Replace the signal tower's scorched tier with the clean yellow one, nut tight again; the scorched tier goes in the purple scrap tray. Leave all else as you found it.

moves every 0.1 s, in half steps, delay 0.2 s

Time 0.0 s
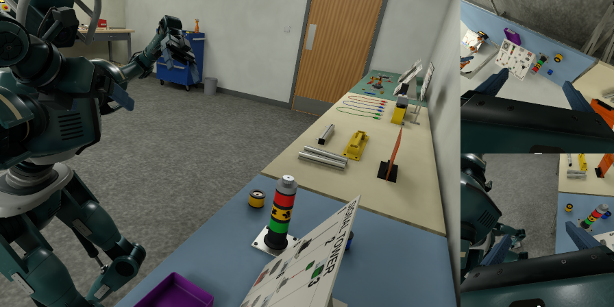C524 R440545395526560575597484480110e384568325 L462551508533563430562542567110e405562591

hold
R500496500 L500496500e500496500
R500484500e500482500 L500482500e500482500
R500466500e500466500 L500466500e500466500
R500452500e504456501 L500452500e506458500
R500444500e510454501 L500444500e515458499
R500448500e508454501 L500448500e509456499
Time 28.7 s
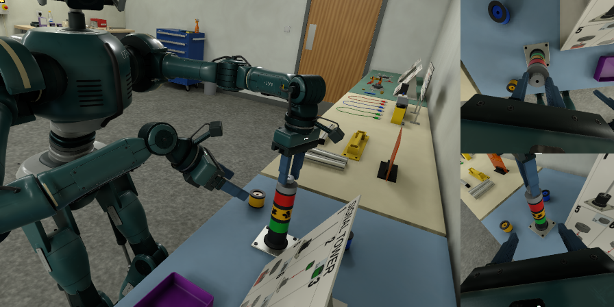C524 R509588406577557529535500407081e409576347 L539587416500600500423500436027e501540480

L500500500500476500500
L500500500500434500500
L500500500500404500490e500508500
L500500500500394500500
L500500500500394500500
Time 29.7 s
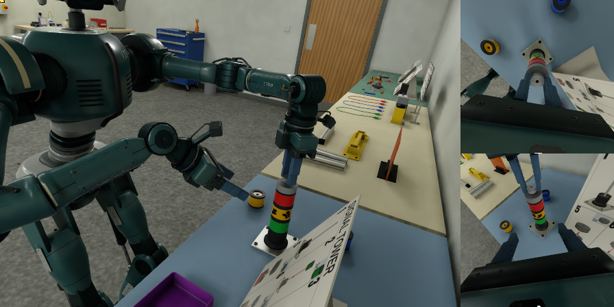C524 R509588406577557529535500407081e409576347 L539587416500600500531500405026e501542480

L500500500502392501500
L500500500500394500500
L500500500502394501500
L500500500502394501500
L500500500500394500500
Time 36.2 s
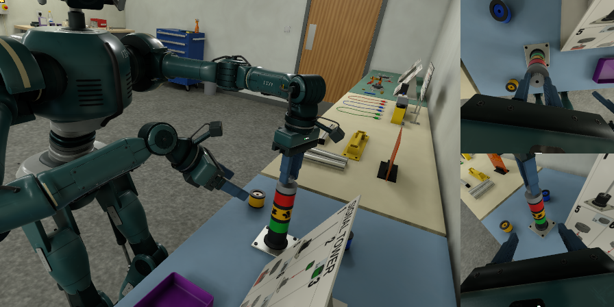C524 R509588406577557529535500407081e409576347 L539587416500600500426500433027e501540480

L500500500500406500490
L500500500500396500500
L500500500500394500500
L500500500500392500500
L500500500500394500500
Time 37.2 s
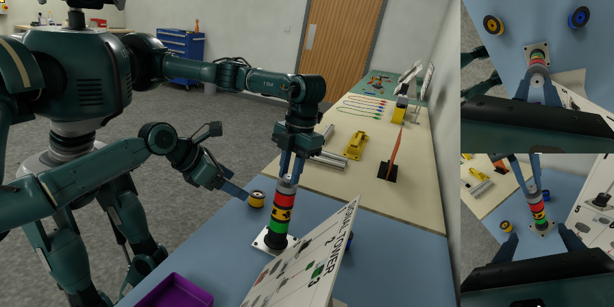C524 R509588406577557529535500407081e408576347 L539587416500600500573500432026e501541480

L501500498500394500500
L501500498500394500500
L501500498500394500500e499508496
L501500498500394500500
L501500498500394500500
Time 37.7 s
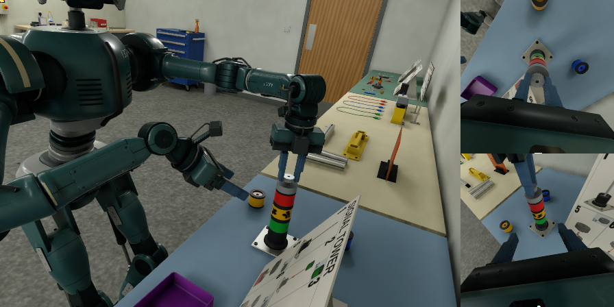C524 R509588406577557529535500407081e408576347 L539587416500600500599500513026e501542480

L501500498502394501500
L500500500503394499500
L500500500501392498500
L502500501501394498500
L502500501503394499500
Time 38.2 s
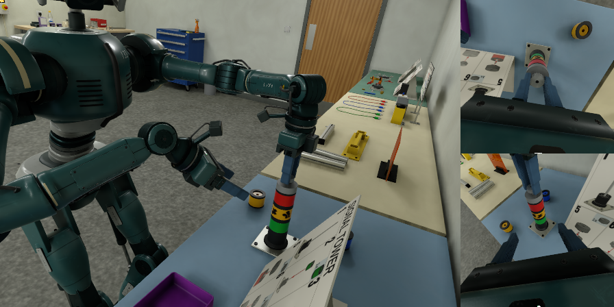C524 R509588406577557529535500407081e409576347 L539587416500600500537500593026e501543480

L502500501503394499500
L502500501502394501500
L502500501502394501500
L502498501502394501500
L500498500503394499500
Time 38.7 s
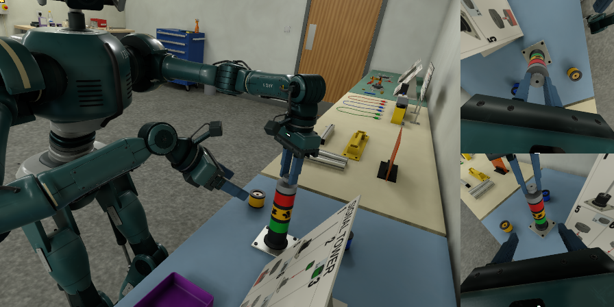C524 R509588406577557529535500407081e409576347 L539587416500600499452500588026e501543480

L500498500503394499500
L500498500500418500500
L500496500500458500500
hold
hold
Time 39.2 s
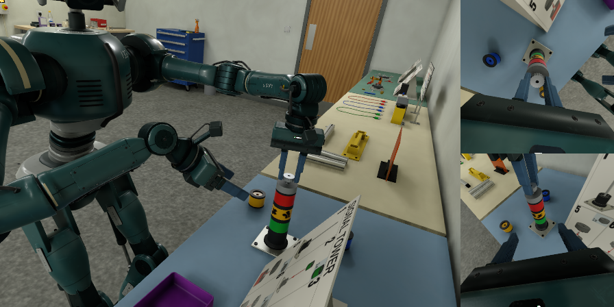C524 R509588406577557529535500407081e409576347 L539586416500600500401500516026e500544479

hold
L500482500
R502500501 L499464502498500499500
R513502504 L504450508494500498500
R530508510 L511452516488500498500e514496534
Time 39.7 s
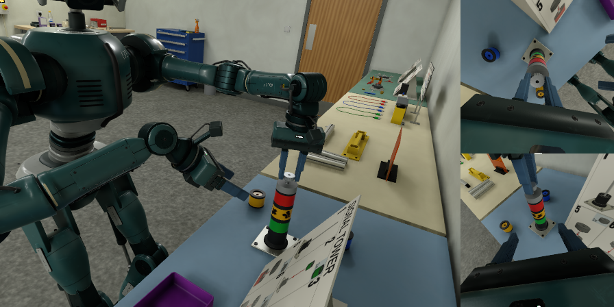C524 R509588406577557529535500407081e409576347 L539585416500600500401500511026e500543479

R551514517 L522462530478500497500e529508566
R566518522 L529474541470500494500e534520594
R572518524e534504520 L531480546466500493500e528526600
R566518522e553502537 L531484546466500493500
R552512515 L530482544466500493500
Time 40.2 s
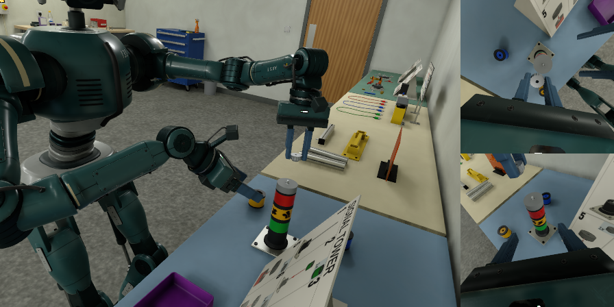C524 R519590409577557529536500407081e417577352 L543574422504599485401505511026e505542492

R534506511 L530482544466500493500
R516502503 L529482545466500493500
L529482545466500493500
R500502500 L531482546466500493500
L531482546466500493500
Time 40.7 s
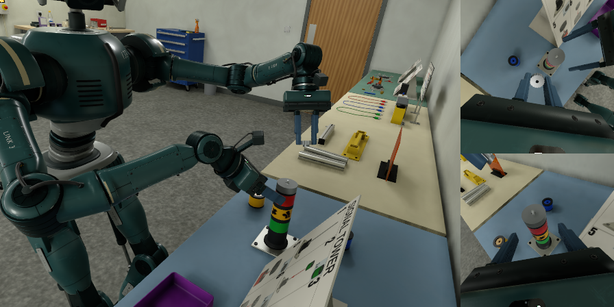C524 R531593413577557529536500407081e426577359 L551569434510589456401515507026e508550516

L528482543469500492500
L525484540473500493500
L519486532478500495500
L514490521484498497500
hold
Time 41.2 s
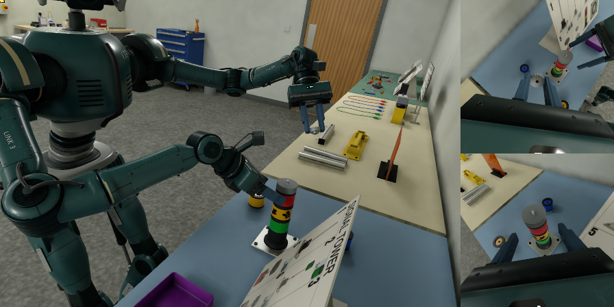C524 R531593413577557529536500407081e426577359 L558564446516572432403523502026e504557533

L501500503
hold
hold
R513508504500500500493
R528518509500500500485
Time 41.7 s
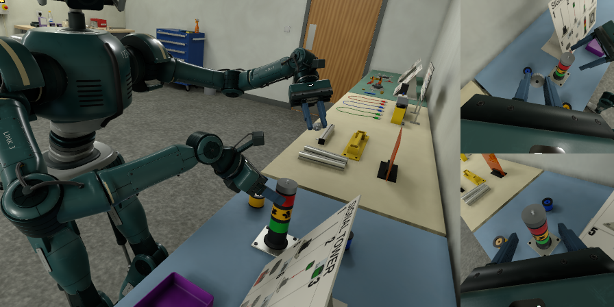C524 R531593413577557529535500407081e426577359 L559563449517567428403525500026e503559537

R541526516
R544528519500500500490
R539526517
R528520511
R515510505
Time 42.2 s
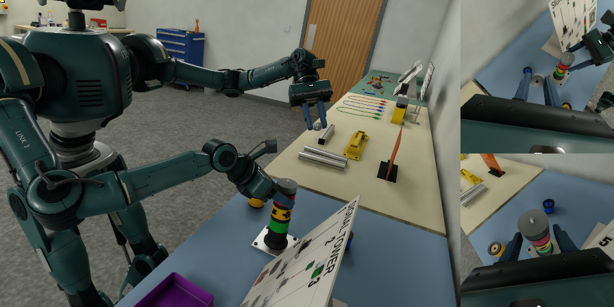C524 R540599416576558529536500407062e431578365 L560563449517567428403525500026e503559537

hold
hold
R500500500500500500480
hold
hold
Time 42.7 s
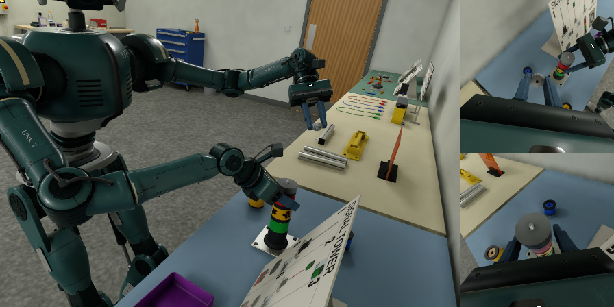C524 R542601417577557529536500407057e434578368 L559563449517567428403525500026e503559537

hold
hold
hold
R500478500500500500490
R500456500
R501434498
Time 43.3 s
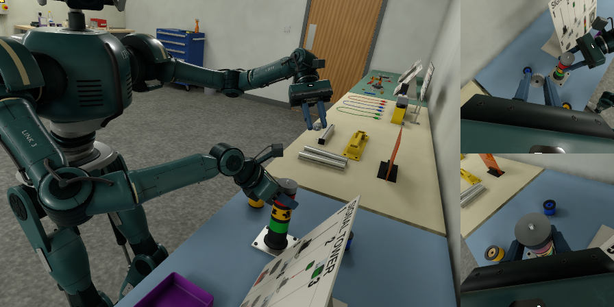C524 R542601418576558529536500407048e434578368 L559563449517567428403525500026e503559537

R501424498
R500418500
R494422498
R468434494500498500500
R444458486500494500500
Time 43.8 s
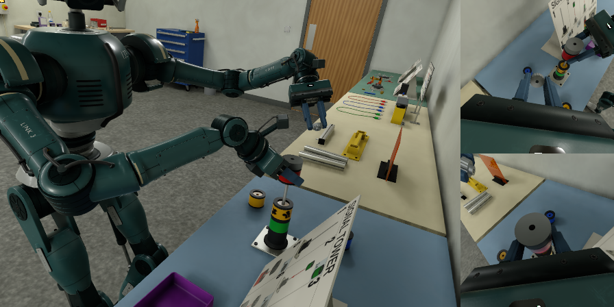C524 R542582417577557529536500407048e436571366 L560563449517567428403525500026e503559537

R428506482500492500500
R426556482500490500500
R435592487502488501500
R449604489502488501500
R456608492500488500500
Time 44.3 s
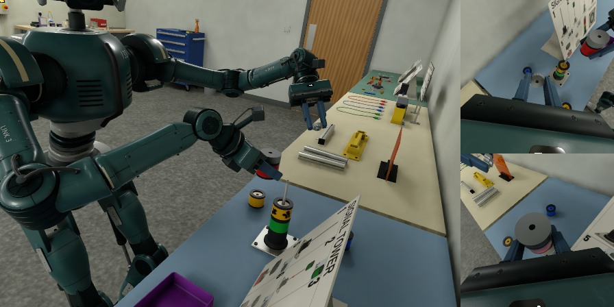C524 R527583413575557533541500409048e427572357 L559563449517567428403525500026e503559537

R460610493500490500500e447536489
R464610494500492500500
R470610494500492500500
R480604496
R491592497
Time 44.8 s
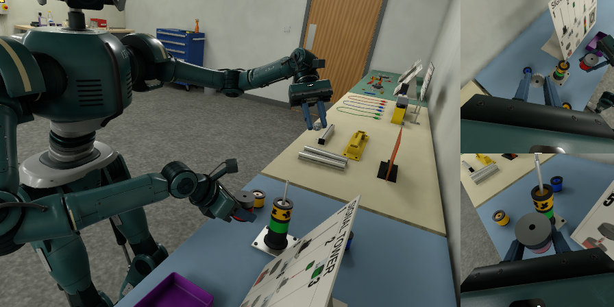C524 R516611411571557541549500413048e412583353 L559563449517567428403525500026e503559537

R498566499
R500542500
R500528500
R500522500
R500514500
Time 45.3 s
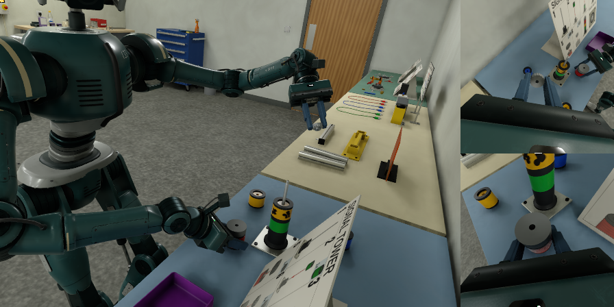C524 R514631411571557542551500414048e408591356 L559563449517567428403525500026e503559537

hold
hold
R500500500
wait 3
R500500500500500500512
hold
hold
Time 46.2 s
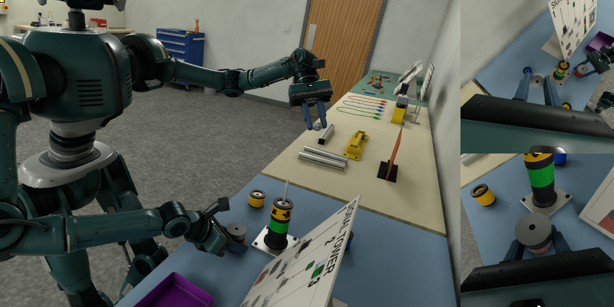C524 R515632411571557542551500414048e408591357 L559563449517567428403525500026e503559537

hold
R498494499
R491478497
R482456492500500500507
R475432486
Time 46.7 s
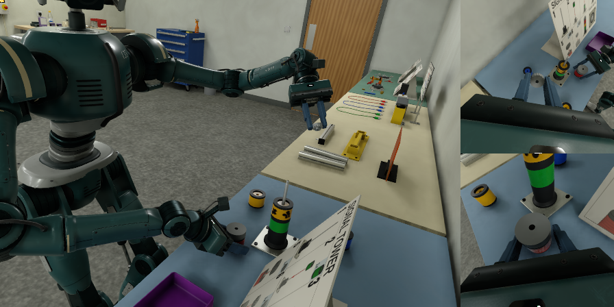C524 R514631411571557542551500414060e408591356 L560563449517567428403525500026e503559537

R485416487499502502507
R518416496499508504500
R554428507498516506503
R578444518496520507500 L502500501
R584464521496518507497e587480543
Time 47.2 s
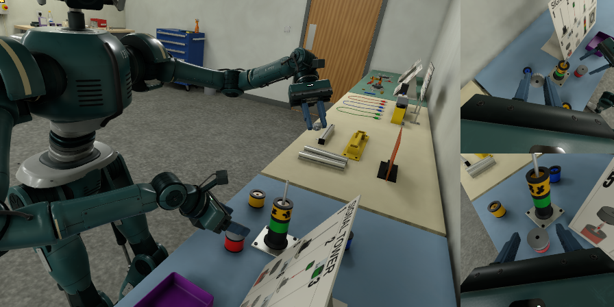C524 R516611409572559537545500411075e411585353 L559563449517567428403525500026e503559537

R577482521498514506500
R567500520499508504493
R559516519499504502500
R553522519498502499496
R543520516
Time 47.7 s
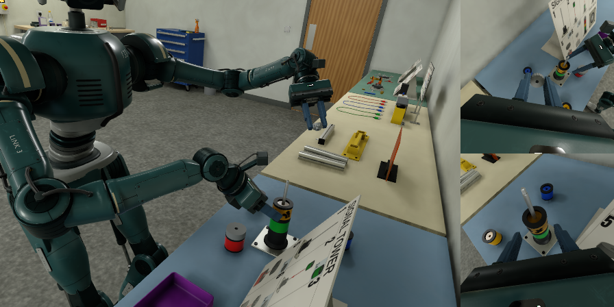C524 R534606414572563528536500407065e427582363 L560563449517567428403525500026e503558537

R532514511
hold
hold
R498500499500500500480
hold
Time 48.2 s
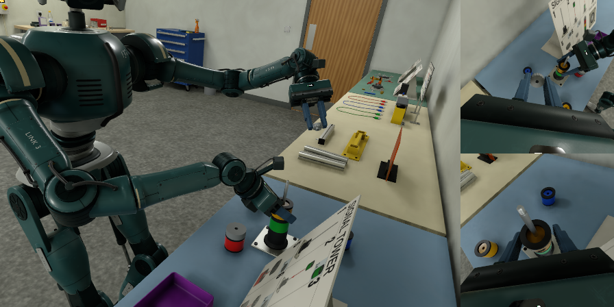C524 R542610417573563527535500406061e434581371 L560563449517567428403525500026e503558537

hold
hold
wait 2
R500480500500500500490
R502458501
R502434501
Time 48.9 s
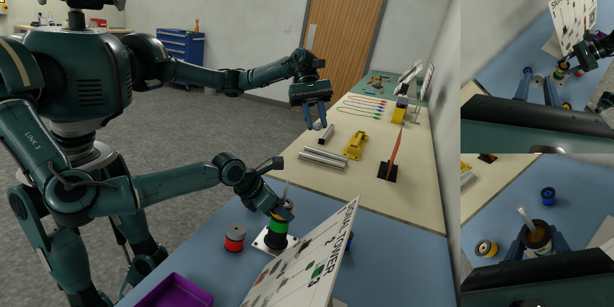C524 R542610417572563527535500406048e434581371 L560563449517567428403525500026e503559537

R500424500
R500418500
R502420501
R502418501
R499422497
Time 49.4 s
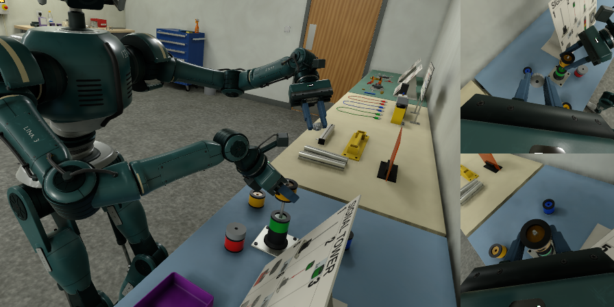C524 R542592417573563527535500406048e437572368 L560563449517567428403525500026e503559537

R483440482501504498500
R464466461500506500500
R448504441500508500500
R437536431502510501500
R430550424502512501500
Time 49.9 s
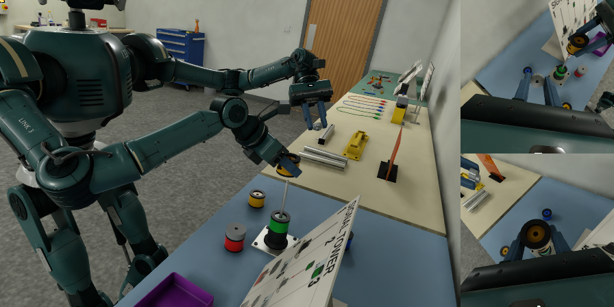C524 R537577412574563525533499405048e433568361 L560563449517567428403525500026e503559537

R428550424500512500500
R428552424500512500500
R430552424500512500500
R430550424500512500500
R428552424499512502500
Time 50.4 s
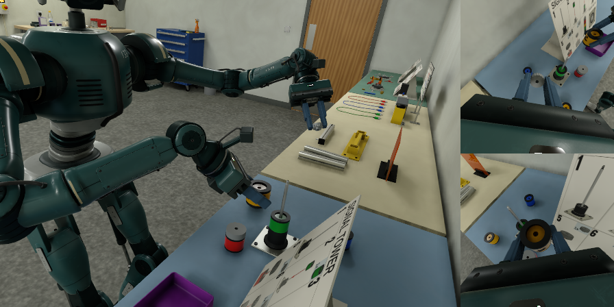C524 R520589393576563518523500403048e415575350 L560563449517567428403525500026e503559537

R428552424499512502500
R428550424500512500500e405488475
R428550424500512500500
R428550424500512500500
R432548427500510500500
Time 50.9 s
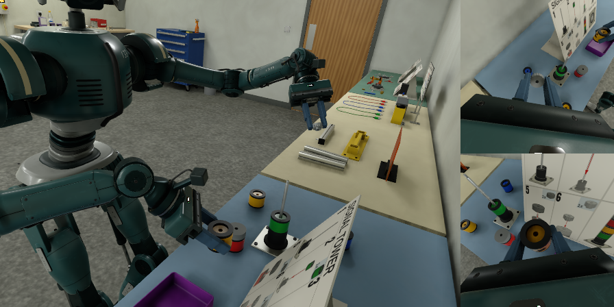C524 R500603371577563508511500401048e384575340 L560563449517567428403525500026e503559537

R438544431500510500500
R452534448500508500500
R467524466500506500500
R485512482
hold
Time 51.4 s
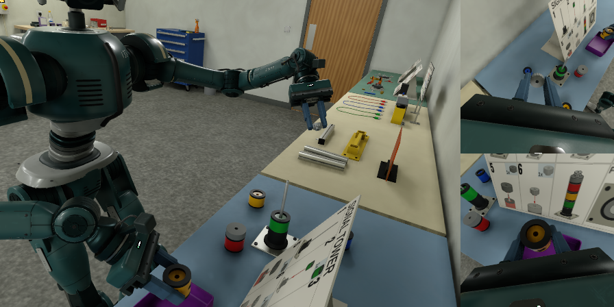C524 R485614355578563502503500400048e369571339 L560563449517567428403525500026e503559537

hold
hold
R501518503
R502536507
R501552509
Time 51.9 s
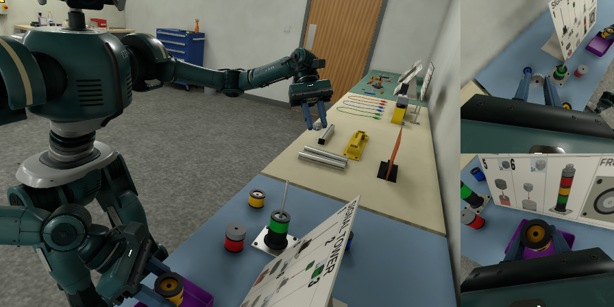C524 R483616353578563501501500400048e367570339 L560563449517567428403525500026e503559537

R501554509
R502546507e508520507
R501530503
R500520500
R497520501
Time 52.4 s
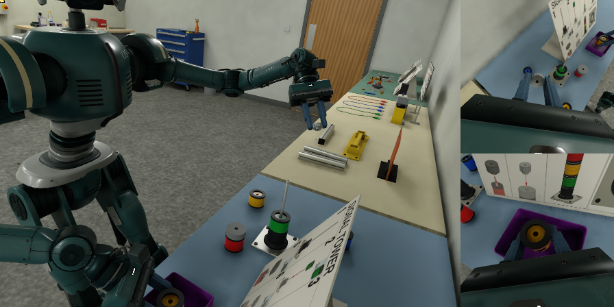C524 R484628355578563501501500400048e369576341 L560563449517567428403525500026e503559537

R500512500
hold
R500506500499500502500
hold
hold
R500500500
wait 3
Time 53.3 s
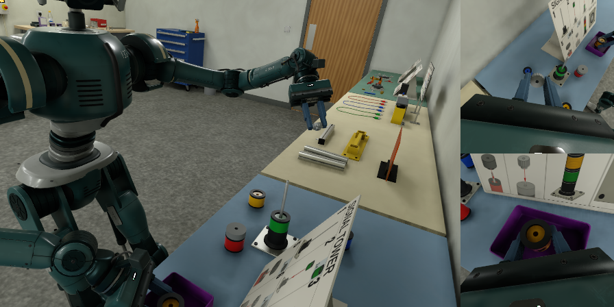C524 R484630355578563501501500400048e369577341 L560563449517567428403525500026e503559537

R500500500500500500510
hold
hold
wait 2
R498486499
R496466501500500500506
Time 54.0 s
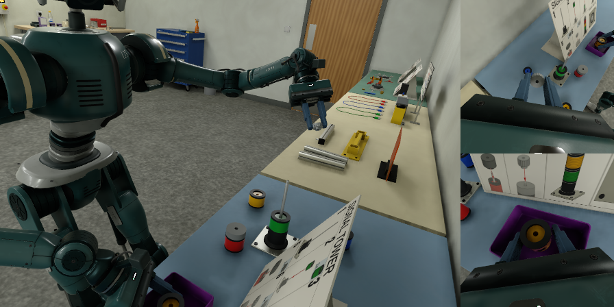C524 R484630355578563501501500400058e369577341 L560563449517567428403525500026e503559537

R496438511500498500500
R503420528501494498506
R518434559501488498500
R536464590501482496500
R547484606501480496500e559538511
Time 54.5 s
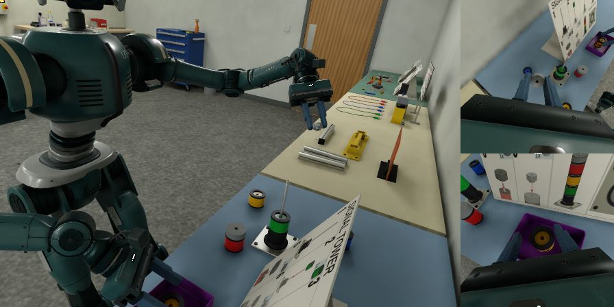C524 R483619357578563503503500400066e368573340 L560563449517567428403525500026e503559537

R548488609501478496504e569536514
R548486611501478496500
R546488610501478496500
R546488610503478497500
R546492608503478497504
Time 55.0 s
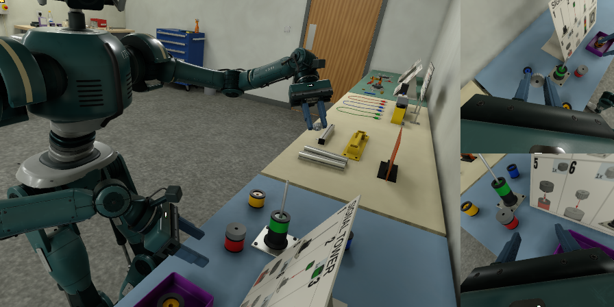C524 R494612384578560517521501402070e383581343 L560563449517567428403525500026e503559537

R546494610501478496500e579522537
R546498610501478496500e577518540
R546502608501478496500e575516546
R545508607501478496504e572516549
R543516607502478494500e568514554
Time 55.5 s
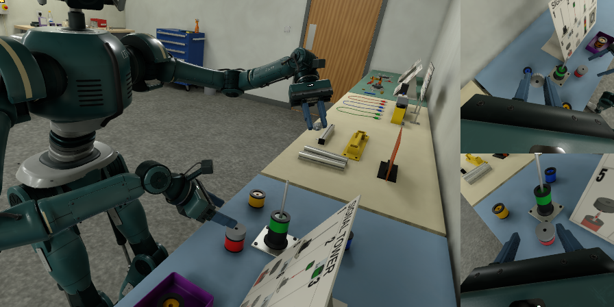C524 R506611413574558534541501409074e404589353 L560563449517567428403525500026e503559537

R543522607502478494500
R540528602501478496500
R538528595501480496500
R530524575503484499500
R519518551503490499503
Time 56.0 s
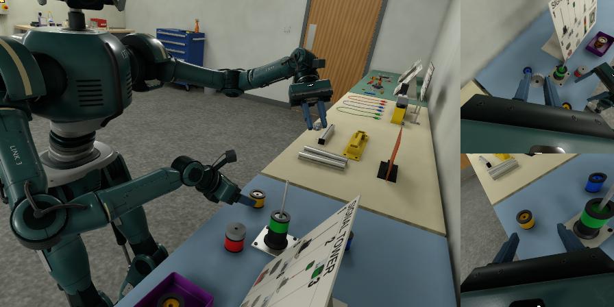C524 R518615442568554549558500419078e422592368 L560563449517567428403525500026e503559537

R509510524501496498500
R504504508
R500500500500500500500
R501500498
hold
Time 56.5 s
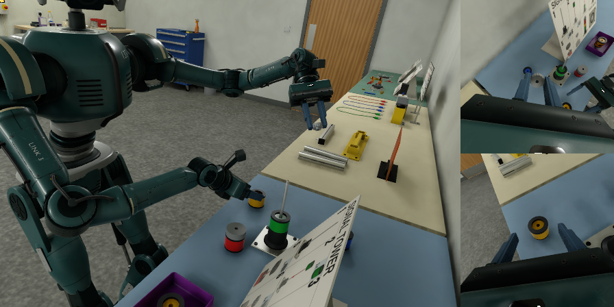C524 R522619454565553555565500424081e429592376 L560563449517567428403525500026e503559537

hold
hold
R506510506500500500495
R515522513500500500490
R523532520
R526534523500500500494
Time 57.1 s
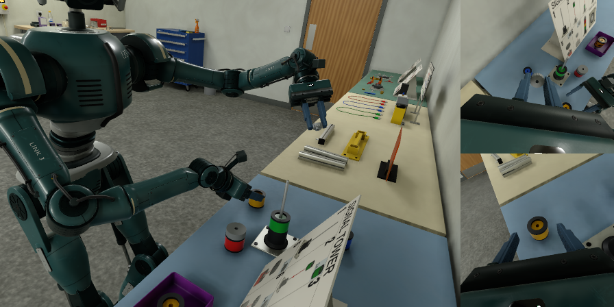C524 R523621454564553555565500424073e429592377 L560563449517567428403525500026e503559537

R528536524
R527536521500500500497
R522530518
R515522511
R509510505
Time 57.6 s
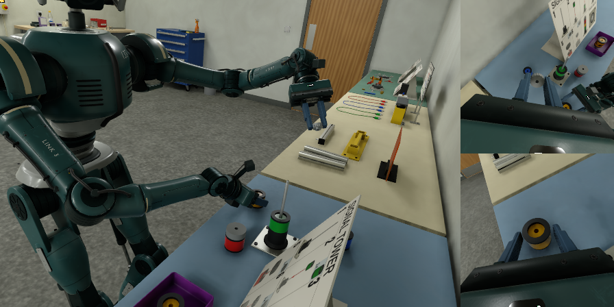C524 R531631461564553555565500424062e435593387 L560563449517567428403525500026e503559537

hold
R500500500
R500502500500500500480
hold
R500500500
